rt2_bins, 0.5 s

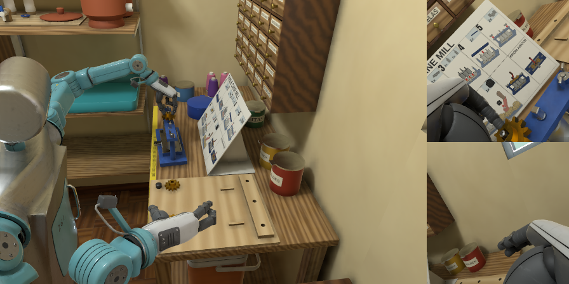R 443 -197 1148, 17 90 -40, 98 -18 2, 96, tips 15 -12 123, 21 106 124, 4 106 125. L 482 502 1017, 1 -1 -100, -96 27 -2, 10, tips 16 -30 124, 16 -65 125, 7 -45 63. Base. Camera 393 -677 1616, 20 82 -54, 98 -22 3

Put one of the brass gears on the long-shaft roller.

0 128 128 128 128 128 128 0 128 128 128 128 128 128 128 128 128 128 128 114 128 128 130 255 128 128 128 128 128 128 128 128 128 128 128 128
